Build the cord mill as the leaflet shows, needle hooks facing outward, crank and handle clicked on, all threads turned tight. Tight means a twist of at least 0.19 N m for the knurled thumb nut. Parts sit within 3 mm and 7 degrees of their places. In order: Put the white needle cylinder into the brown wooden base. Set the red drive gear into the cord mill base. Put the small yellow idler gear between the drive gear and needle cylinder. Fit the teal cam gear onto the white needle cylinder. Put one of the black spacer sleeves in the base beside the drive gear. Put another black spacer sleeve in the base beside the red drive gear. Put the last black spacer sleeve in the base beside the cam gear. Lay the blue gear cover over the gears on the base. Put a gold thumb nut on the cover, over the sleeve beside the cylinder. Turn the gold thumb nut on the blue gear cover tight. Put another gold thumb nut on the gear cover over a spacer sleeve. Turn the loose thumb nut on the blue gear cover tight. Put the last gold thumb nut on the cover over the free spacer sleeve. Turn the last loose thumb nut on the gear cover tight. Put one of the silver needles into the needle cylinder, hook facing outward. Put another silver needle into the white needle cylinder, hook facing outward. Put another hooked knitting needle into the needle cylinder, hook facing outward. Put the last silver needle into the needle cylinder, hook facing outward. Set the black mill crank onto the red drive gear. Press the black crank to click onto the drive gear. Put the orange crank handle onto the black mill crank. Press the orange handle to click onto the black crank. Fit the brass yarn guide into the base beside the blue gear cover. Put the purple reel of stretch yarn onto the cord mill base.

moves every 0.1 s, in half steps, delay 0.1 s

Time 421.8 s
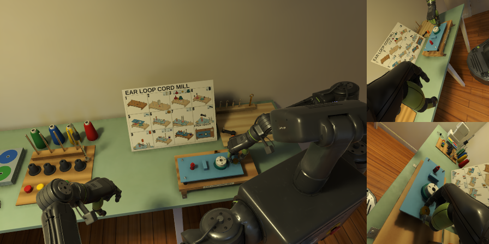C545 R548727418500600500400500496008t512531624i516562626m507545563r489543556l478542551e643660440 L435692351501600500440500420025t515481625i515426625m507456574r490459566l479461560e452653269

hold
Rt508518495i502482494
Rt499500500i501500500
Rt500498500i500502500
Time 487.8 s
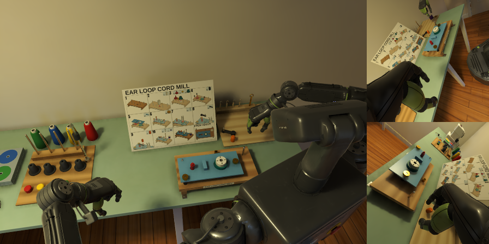C545 R575713448501600499401501483024t515520624i515573625m506544574r490540566l478539559e666658426 L436692351501600500440500420025t515481625i515426625m507456574r490459566l479461560e452653269

R593498555500450500500
R593500555500450500500
R593500555500450498500e484496516
R593502555500450498500e475492523
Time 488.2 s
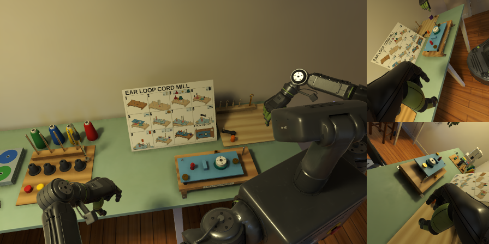C545 R595713460500600499414499449024t515520624i515573625m506544574r490540566l478539559e667659425 L436692351501600500440500420025t515481625i515426625m507456574r490460566l479461560e452653269

R586518552502454498500e468500528
R574544547500458498500e464512525
R550576529501472496500
R522596513501486496500
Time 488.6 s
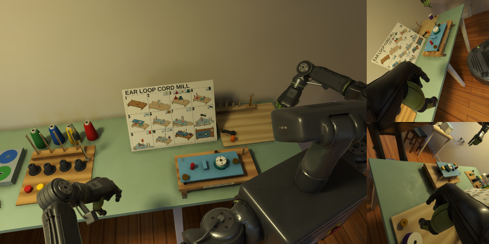C545 R614717472499600499435499424024t515520624i515573625m506544574r490540566l478539559e662659430 L436692351500600500440500420025t515481625i515426625m507456574r490459566l479461560e452653269

R506592503
R500574500
R500542498
R498514498
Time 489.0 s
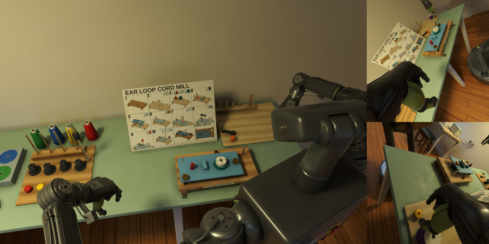C545 R617736474500600499440499420024t515520624i515573625m506544574r490540566l478539559e657666432 L436692351500600500440500420025t515481625i515426625m507456574r490460566l479461560e452653269

hold
hold
hold
R502498500
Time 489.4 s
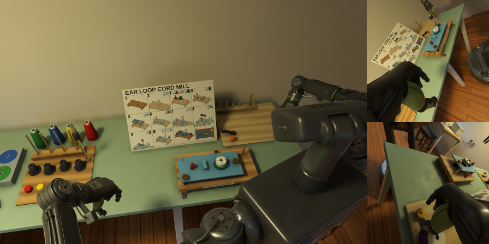C545 R617738473501600499440500420024t515520624i515573625m506544574r490540566l478539559e656667432 L436692351500600500440500420025t515481625i515426625m507456574r490459566l479461560e452653269

R502504500
R500520500
R500534500t500504500i500495500
R500534500502500502500
